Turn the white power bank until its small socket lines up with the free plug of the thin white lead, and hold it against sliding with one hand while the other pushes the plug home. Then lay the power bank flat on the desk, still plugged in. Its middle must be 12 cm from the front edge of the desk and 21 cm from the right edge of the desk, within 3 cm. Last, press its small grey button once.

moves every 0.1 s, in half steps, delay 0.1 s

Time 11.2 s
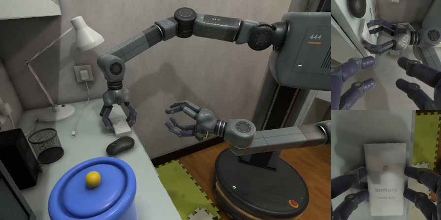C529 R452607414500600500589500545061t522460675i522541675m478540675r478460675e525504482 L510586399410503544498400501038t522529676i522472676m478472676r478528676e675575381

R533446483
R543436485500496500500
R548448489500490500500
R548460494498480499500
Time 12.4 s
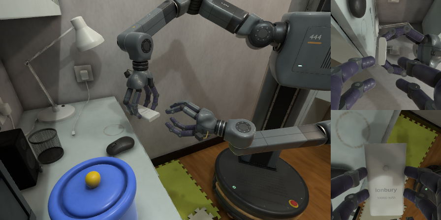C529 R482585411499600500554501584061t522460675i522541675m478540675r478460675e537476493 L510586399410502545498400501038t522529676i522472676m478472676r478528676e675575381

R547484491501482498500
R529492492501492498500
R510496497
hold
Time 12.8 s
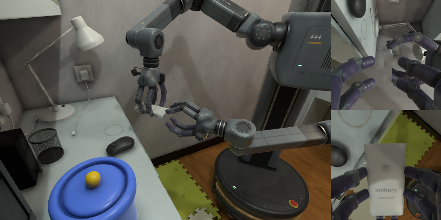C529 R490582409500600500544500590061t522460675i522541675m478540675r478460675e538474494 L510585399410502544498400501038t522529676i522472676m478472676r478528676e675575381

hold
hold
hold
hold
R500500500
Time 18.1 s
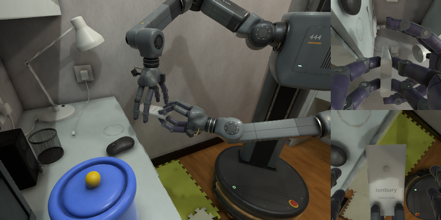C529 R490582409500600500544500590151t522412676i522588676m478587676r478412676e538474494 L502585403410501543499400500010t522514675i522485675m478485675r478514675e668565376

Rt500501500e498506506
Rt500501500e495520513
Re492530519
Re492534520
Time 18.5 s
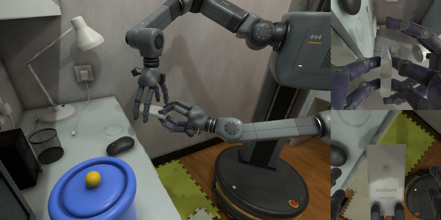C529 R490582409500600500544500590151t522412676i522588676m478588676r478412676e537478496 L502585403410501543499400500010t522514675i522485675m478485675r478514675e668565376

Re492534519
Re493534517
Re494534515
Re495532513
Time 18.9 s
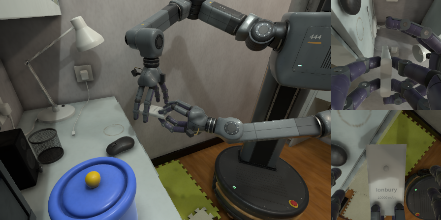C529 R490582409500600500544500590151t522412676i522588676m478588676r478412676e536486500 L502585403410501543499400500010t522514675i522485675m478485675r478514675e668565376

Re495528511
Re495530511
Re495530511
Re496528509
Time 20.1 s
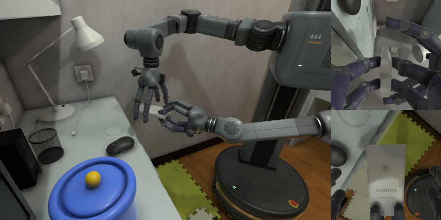C529 R489582409500600500544500590151t522412676i522588676m478588676r478412676e533503505 L502585403410500543500400500010t522514675i522485675m478485675r478514675e667565376

hold
Re499518502
Re499522502
hold
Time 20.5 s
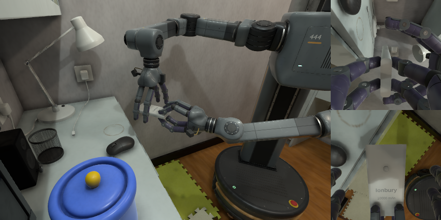C529 R490582409500600500544500590151t522412676i522588676m478588676r478412676e533508506 L502585403410501543499400500010t522514675i522485675m478485675r478514675e668565376

hold
hold
R498496499501498503500t500501500i500499500m500499500r500501500
R485480494503500508500t500509500i500491500m500491500r500510500
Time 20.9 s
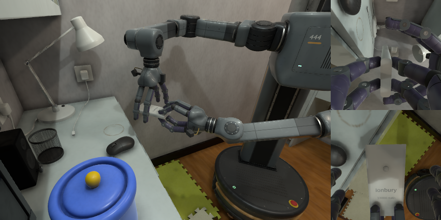C529 R489582409500600500544500590151t522412676i522587676m478587676r478412676e533508506 L502585403410500543499400500010t522514675i522485675m478485675r478514675e668565376

R471466491507500516500t500512500i500488500m500488500r500512500
R461464489508500516500t500511500i500490500m500490500r500512500
R456472491507502516500t500508500i500490499m500490499r500511500
R447486493505502515500t500505500i500490500m500490500r500512500
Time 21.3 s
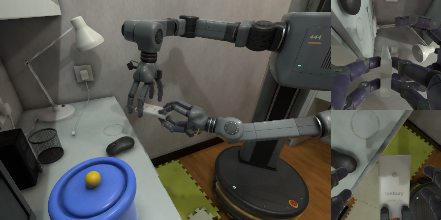C529 R481575407489599505545501590128t522426676i522574677m478574677r478427676e531509501 L502585403410500543500400500010t522514675i522485675m478485675r478514675e668565376

R441498497506502513500t500505500i500490500m500490500r500512500
R438504499506502513500t500506500i500489500m500489500r500512500
R439508497504502512500t500507500i500489500m500489500r500512500
R439510497504502512500t500508500i500489500m500489500r500512500
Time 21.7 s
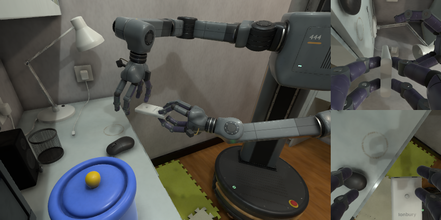C529 R466576407480598509546501589107t522434676i522560676m478560676r478442676e528510495 L502585403410501543499400500010t522514675i522485675m478485675r478514675e668565376

R440512499503504514500t500508500i500489500m500489500r500512500
R441516497503502514500t500509500i500489500m500489500r500512495
R442518500503502514500t500509500i500489495m500489495r500512489
R442520500503502514500t500509500i500488489m500488489r500513482
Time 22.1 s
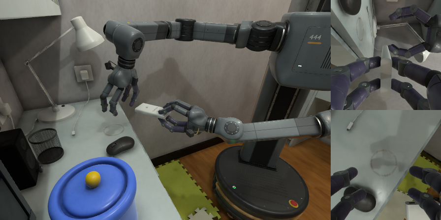C529 R452580407472595512548503588083t522444676i522547675m478547675r478458671e526512490 L502585403410501543499400500010t522514675i522485675m478485675r478514675e668565376

R442522500505502515500t500509499i500488482m500488482r500511484
R442522500505502515500t500511493i500489484m500489484r500510490
R442522498503502514500t500512487i500490490m500490490r500510496
R442522498503502514500t500512483i500490496m500490496r500505499
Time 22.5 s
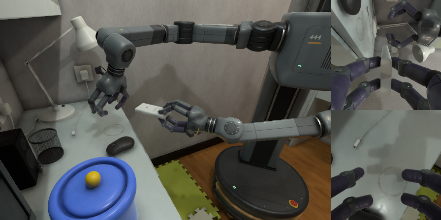C529 R439585406463592516549505587054t522459670i522532657m478532657r478472656e524515483 L502585403410501543499400500010t522514675i522485675m478485675r478514675e668565376

R442522500504502512500t500512486i500494499m500494499r500505500
R442522498503502514500t500509492i500495500m500495500r500504500
R442524498505502515500t500507497i500495500m500495500
R442522498505502515500t500505499e492510460
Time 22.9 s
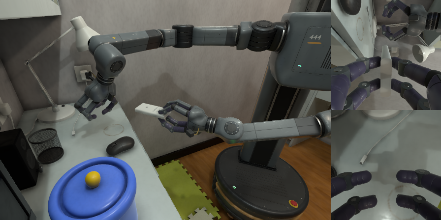C529 R425590407455587520550506586034t522471656i522524656m478524656r478477655e523519474 L502585403410501543499400500010t522514675i522485675m478485675r478514675e668565376

R441520497503502514500t500505500e496508457
R440520499503502514500t500503500i500499500m500499500
R442524500503502514500t500504499i500497498m500497498r500504498
R442522498503502514500t500503500i500500501m500500501r500501500
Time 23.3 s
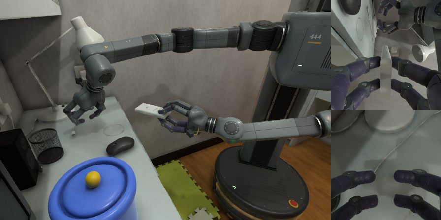C529 R412595406448582523552509585026t522476656i522521655m478521655r478478655e522522463 L502585403410501543499400500010t522514675i522485675m478485675r478514675e668565376

R446520500505502515500t500502499i500497499m500497499r500503499
R468512500t500501501i500501501m500501501r500498502
hold
Rr500498501
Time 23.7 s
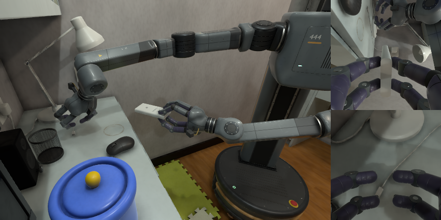C529 R404598406444579525552510585023t522478656i522520655m478520655r478479656e522524455 L502585403410501543499400500010t522514675i522485675m478485675r478514675e668565376

hold
R499500497
R484514491
R472528484
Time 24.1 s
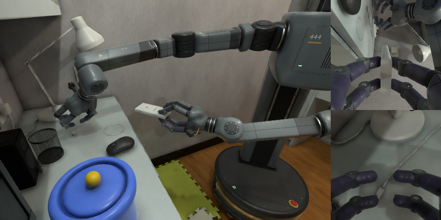C529 R402599406443579525552510585023t522479656i522521656m478521656r478478656e523525452 L502585403410501543500400500010t522514675i522485675m478485675r478514675e668565376

R478534485500502500500
R489534491
R496522498 Li500542474
hold
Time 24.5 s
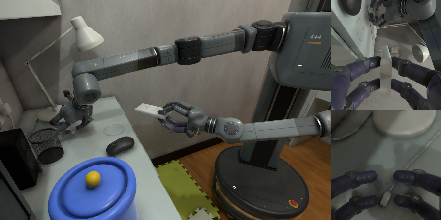C529 R399606404444579526553510584023t522479656i522521656m478521656r478478656e526529437 L502585403410500543499400500010t522514675i522485675m478485675r478514675e668565376

R500500500
hold
hold
hold
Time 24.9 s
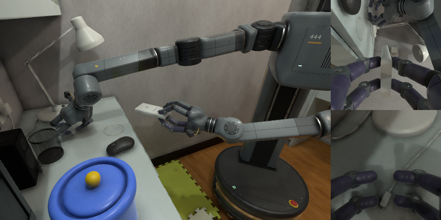C529 R399607404444579526552510585023t522479656i522521656m478521656r478478656e527529437 L502585403410500543499400500010t522514675i522485675m478485675r478514675e667565376

hold
R502502501
hold
R500502500t500502500i500499500m500499500r500502500
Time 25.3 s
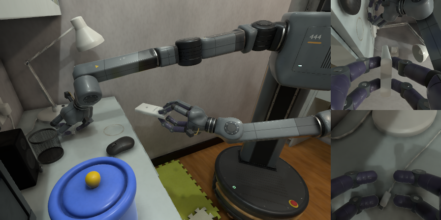C529 R399607404444579526553510585023t522479656i522521656m478521656r478478656e527529437 L502585403410500543499400500010t522514675i522485675m478485675r478514675e668565376

Rt500506500i500495500m500495500r500505500
hold
Rt500504500i500495500m500495500r500505500
Rt500503500i500495500m500495500r500505500
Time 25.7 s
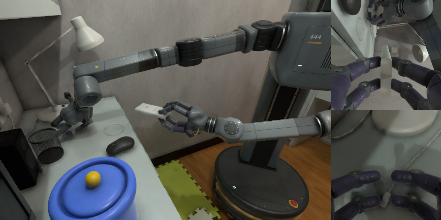C529 R399607404444579526553510584013t522484656i522516656m478516656r478483656e527529436 L502585403410500543499400500010t522514675i522485675m478485675r478514675e668565376

Rt500503500i500495500m500495500r500505500
Rt500503500i500495500m500495500r500505500
Rt500504500i500495500m500501500r500500499
Rt500504500i500495500r500500499
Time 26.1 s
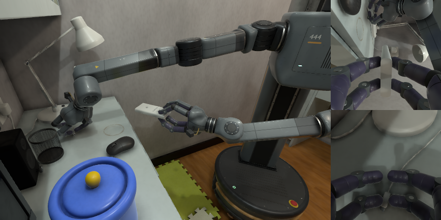C529 R399607404444579526553510584004t522488656i522511656m478513657r478486657e527529436 L502585403410500543500400500010t522514675i522485675m478485675r478514675e668565376

Rt500504499i500495500
Rt500504500
Rt500500499i500499499m500498499r500501499
Rt500501499i500497498m500496499r500503499
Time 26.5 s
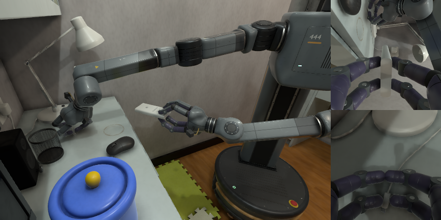C529 R399607404444579526553510584000t522491657i522508656m478515656r478486656e527529436 L502585403410500543499400500010t522514675i522485675m478485675r478514675e668565376

R503500499t500501498r500504499
Rm500497499
hold
hold
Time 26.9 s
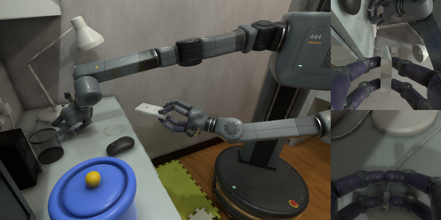C529 R399608404444579526553510584000t522491655i522507656m478513656r478487656e527529436 L502585403410500543500400500010t522514675i522485675m478485675r478514675e668565376

R514498502498500499500
R532498502497504497500
R537498509491510490500
R537500504484516481500
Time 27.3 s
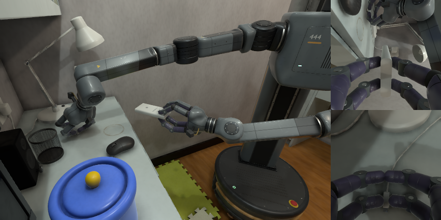C529 R405608404447581525556511582000t522491655i522507656m478513656r478487656e524528447 L502585403410501543499400500010t522514675i522485675m478485675r478514675e667565376

R535504504481520477500
R535506504481520477500
R536504508484520476500
R537504509484520476500
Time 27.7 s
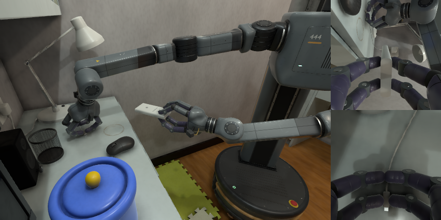C529 R413609405466592520570511571000t522491655i522507656m478513656r478487656e524528448 L502585403410501543499400500010t522514675i522485675m478485675r478514675e668565376

R539504505481520477500
R536504506481520477500
R537506504481518477500
R540508503481518477500
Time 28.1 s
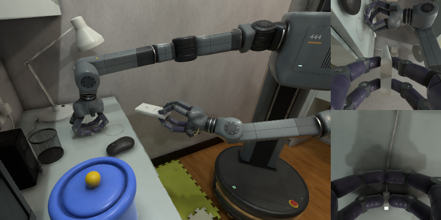C529 R422611406484598510581507558000t522491655i522507656m478513656r478487656e524529451 L502585403410500543499400500010t522514675i522485675m478485675r478514675e668565376

R539506505484520476500
R535506505485518479500
R523504501490510487500
R510502502496504494500
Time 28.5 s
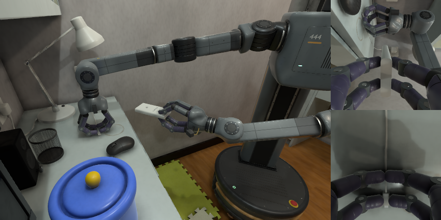C529 R429612406499600500588501548000t522491655i522507656m478513656r478487656e523530454 L502585403410501543499400500010t522514675i522485675m478485675r478514675e667565376

hold
hold
hold
Rt500499499i500501499m500499499r500501499
R500502500t500494500i500507500m500503500r500497500
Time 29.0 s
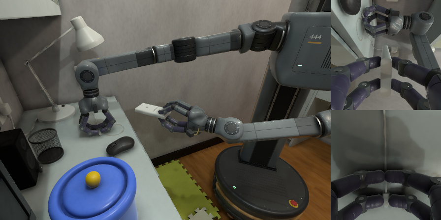C529 R429612406500600499588500547000t522490655i522507655m478513655r478487655e523530453 L502585403410500543500400500010t522514675i522485675m478485675r478514675e667565376

Rt500491501i500511500m500505500r500495500
Ri500510501m500506501r500494501
R500500500
R502500501
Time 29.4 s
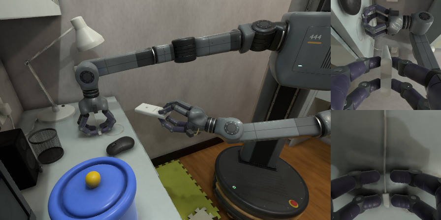C529 R429612406500600500588500547016t522482656i522517656m478518656r478482656e523530453 L502585403410501543499400500010t522514675i522485675m478485675r478514675e668565376

R502502501
R500502500
R501502498
hold
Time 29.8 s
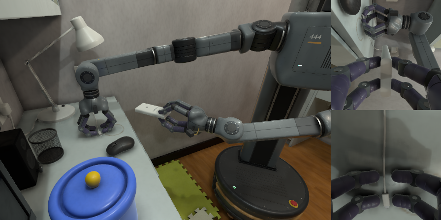C529 R429613406500600500588500547017t522482656i522518656m478519656r478481656e524530452 L502585403410500543500400500010t522514675i522485675m478485675r478514675e668565376

R502504501500502500500
R501504503500504500500t500499500
R501502503
Rt500505500i500497500m500496500r500504500
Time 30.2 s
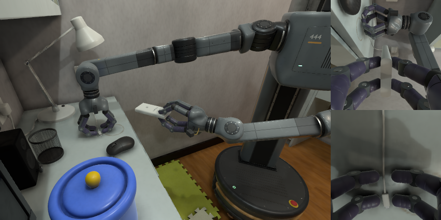C529 R429613406500600500589500546017t522481656i522518655m478519656r478481656e523530453 L502585403410500543500400500010t522514675i522485675m478485675r478514675e667565376

Ri500496500m500495500r500505500
Ri500496500
Rt500503500i500496500m500496500r500505500
R500504500t500503500i500496500m500500501r500500501
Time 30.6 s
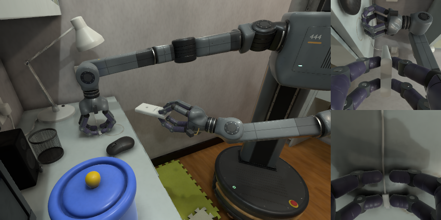C529 R429613406500600500589500546007t522487656i522514655m478514656r478485656e523530453 L502585403410500543500400500010t522514675i522485675m478485675r478514675e668565376

Ri500496500r500499500
R502502501t500503500i500496500m500501500r500499500
Rt500503500i500496500
Rt500503500i500496500
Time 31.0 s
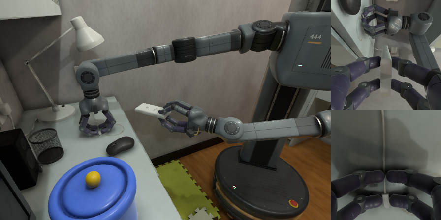C529 R429613406500600500589500546000t522491655i522509655m478514655r478485656e523530453 L502585403410500543500400500010t522514675i522485675m478485675r478514675e667565376

R500502500t500503501i500496501
Rt500503500i500496500
Rt500504500i500495500
Rt500503497i500494496m500495497r500506497
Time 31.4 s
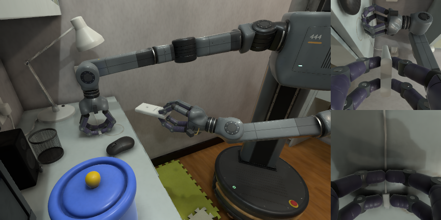C529 R429613406500600500589500546000t522492657i522508657m478515656r478485656e523530453 L502585403410500543500400500010t522514675i522485675m478485675r478514675e667565376

Rt500510492i500484489m500484491r500516491
Rt500516487i500476481m500476484r500524484
Rt500517486i500474480m500475483r500524483
Rt500517487m500475484r500524484
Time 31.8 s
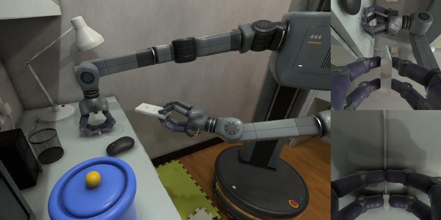C529 R429613406500600500589500546000t522492656i522507655m478513654r478487654e523530453 L502585403410500543500400500010t522514675i522485675m478485675r478514675e667565376

hold
hold
R510482506r500525483
R523462512500498500500
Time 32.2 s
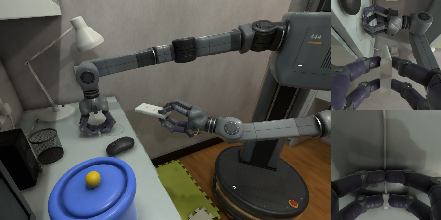C529 R430612406500600500589500546000t522492656i522507656m478513655r478487655e523530456 L502585403410500543499400500010t522514675i522485675m478485675r478514675e667565376

R536454523500486500500t500518487m500475483
R546456530500472500500
R552458532501466498500
R554460533499466497500t500518486i500473480r500526483
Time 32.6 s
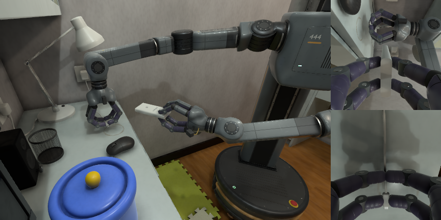C529 R439602412498600501580501561000t522493656i522507656m478513655r478487655e523521476 L502585403410500544500400500010t522514675i522485675m478485675r478514675e667565376

R553462534499466497500
R554460537499464497500
R555460535500464496500m500474482
R556462533501466498500r500526482
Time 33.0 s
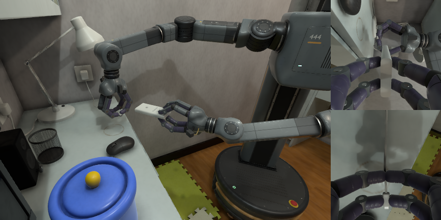C529 R451594420499600500560501580000t522493657i522507656m478513655r478487655e527508492 L502585403410500544500400500010t522514675i522485675m478485675r478514675e667565376

R552468526501470498500
R548472520501474498500
R542482504
R535492493501496498500
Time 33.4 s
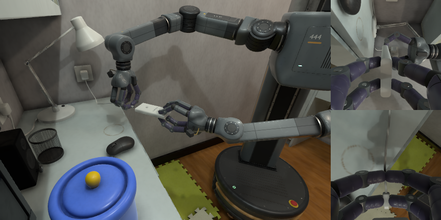C529 R461589424498600500545501589000t522493657i522507656m478513655r478487655e532499500 L502585403410500544500400500010t522514675i522485675m478485675r478514675e667565376

R521498491
hold
R502500501499500497500
hold
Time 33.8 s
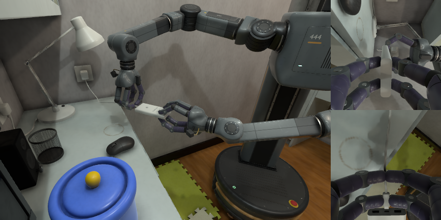C529 R464589423499600500545500589000t522493657i522507656m478513655r478487655e532498501 L502585403410500543499400500010t522514675i522485675m478485675r478514675e667565376

hold
hold
R503496499
R503496497
hold
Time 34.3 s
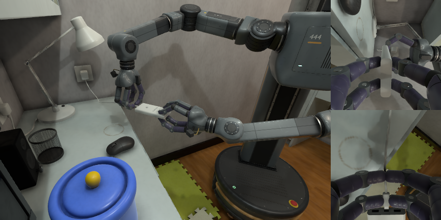C529 R464588422500600500545500589000t522493657i522507656m478513655r478487655e532498501 L502585403410500543499400500010t522514675i522485675m478485675r478514675e667565376

hold
hold
R502498501
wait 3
R503498499
R508498497
R513498494
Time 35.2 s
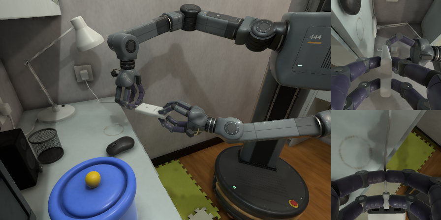C529 R464588422500600500545500589000t522493657i522507656m478513655r478487655e532498501 L502585403410501543499400500010t522514675i522485675m478485675r478514675e668565376

R514498493
R514498493
R511498494
R510498496
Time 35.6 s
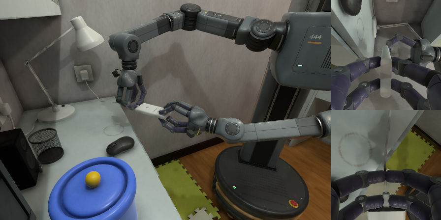C529 R466588421499600500545500589000t522493657i522507656m478513656r478487655e532497501 L503585403410500543500400500010t522514675i522485675m478485675r478514675e668565376

R510498496
R511498494
R511498494
R511500494
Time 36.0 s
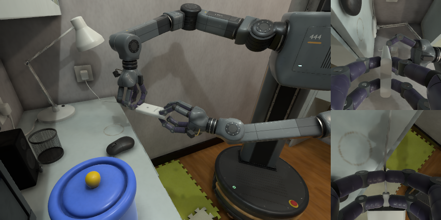C529 R467588421500600500545500589000t522493657i522507656m478513656r478487656e533497501 L503585403410500544500400500010t522514675i522485675m478485675r478514675e668565376

R510498496
R510498496
R511498494
R511500494
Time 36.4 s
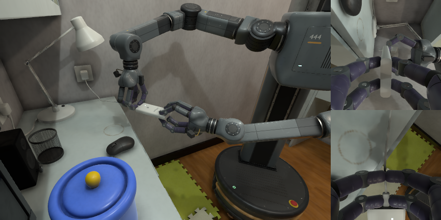C529 R468588421499600500545500589000t522493657i522507656m478513656r478487656e533497501 L503585402410500544500400500010t522514675i522485675m478485675r478514675e668565375

R513500494
R513498494
hold
R512498492
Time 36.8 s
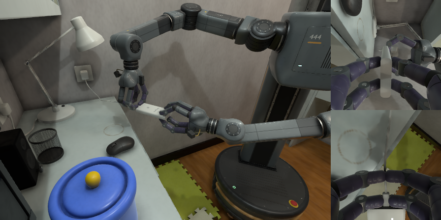C529 R468588421499600500545500589000t522493657i522507656m478513656r478487656e533497502 L503585402410500544500400500010t522514675i522485675m478485675r478514675e668565375

hold
R514500493
hold
hold
